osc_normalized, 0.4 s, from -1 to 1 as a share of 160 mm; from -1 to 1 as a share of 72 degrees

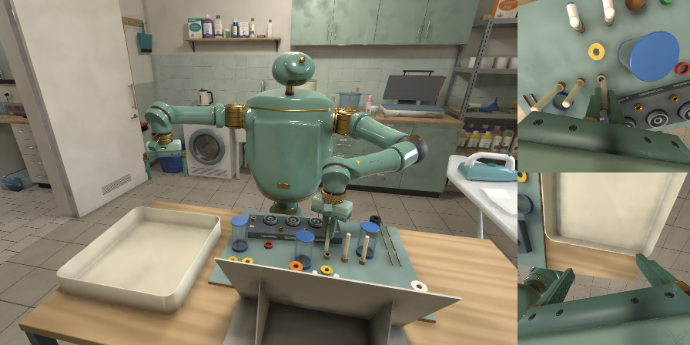R 424 -385 1092, 1 0 -100, 41 -91 1, 110. L 481 184 967, 1 0 -100, -42 -91 0, 11. Base. Camera 1211 115 1479, -90 -19 -40, -21 98 0

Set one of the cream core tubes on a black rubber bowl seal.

[0.000, -0.002, 0.002, 0.000, 0.000, 0.000, -1.00, -0.281, -0.475, 0.120, 0.001, -0.002, 0.000, 0.87, 0.000, 0.000, 0.000]
